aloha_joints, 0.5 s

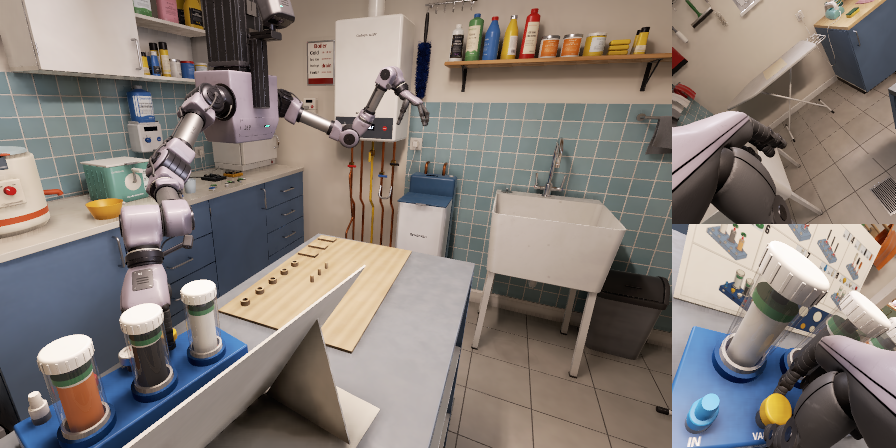R joints 25 52 45 42 -48 8, 455 -783 72, 0 2 -100, 77 -64 -1, 14, tips 15 26 124, 22 65 125, 5 45 63, -12 43 56, -28 40 51. L joints 57 26 95 27 -115 2, 592 424 424, 0 0 -100, -100 0 0, 96, tips 15 12 123, 26 -105 124, 5 -106 125, -16 -106 122, -40 -102 103. Torso joints 795. Base. Camera 992 -1135 496, -42 85 -33, 90 44 1
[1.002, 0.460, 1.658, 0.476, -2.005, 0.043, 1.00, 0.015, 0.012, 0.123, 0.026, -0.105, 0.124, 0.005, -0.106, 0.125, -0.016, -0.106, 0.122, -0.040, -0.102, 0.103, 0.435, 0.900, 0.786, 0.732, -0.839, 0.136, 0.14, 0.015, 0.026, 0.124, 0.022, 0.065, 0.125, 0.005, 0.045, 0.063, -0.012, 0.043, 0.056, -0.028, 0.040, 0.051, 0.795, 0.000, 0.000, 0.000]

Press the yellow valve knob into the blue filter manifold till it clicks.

[1.003, 0.461, 1.658, 0.477, -2.007, 0.042, 1.00, 0.015, 0.012, 0.123, 0.026, -0.105, 0.124, 0.005, -0.106, 0.125, -0.016, -0.106, 0.122, -0.040, -0.102, 0.103, 0.448, 0.879, 0.743, 0.727, -0.811, 0.112, 0.00, 0.018, 0.054, 0.114, 0.020, 0.038, 0.113, 0.005, 0.045, 0.063, -0.012, 0.043, 0.056, -0.028, 0.041, 0.051, 0.795, 0.000, 0.000, 0.000]
